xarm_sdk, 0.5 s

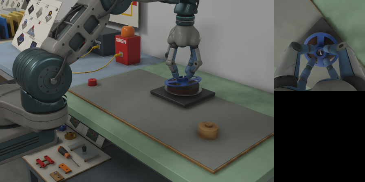R 583 -194 948, 0 0 -100, 1 -100 0, 41, tips 0 -30 157, 30 0 157, 0 30 158, -30 0 157. Base. Camera -233 -875 1308, 62 69 -38, 75 -67 0
arm.set_servo_cartesian([583.2, -194.3, 947.9, 180.0, -0.1, 0.7])
arm.set_gripper_position(218)
arm.move_thumb(0.0, -29.8, 157.3)
arm.move_index(29.6, 0.0, 157.2)
arm.move_middle(0.0, 30.3, 157.5)
arm.move_ring(-30.4, 0.0, 157.4)
base.move(0.0, 0.0, 0.0)

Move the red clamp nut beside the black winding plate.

arm.set_servo_cartesian([518.1, -88.5, 966.0, 180.1, 0.0, 48.3])
arm.set_gripper_position(315)
arm.move_thumb(0.0, -39.4, 157.4)
arm.move_index(39.4, 0.0, 157.3)
arm.move_middle(0.0, 39.3, 157.6)
arm.move_ring(-38.1, 0.0, 157.4)
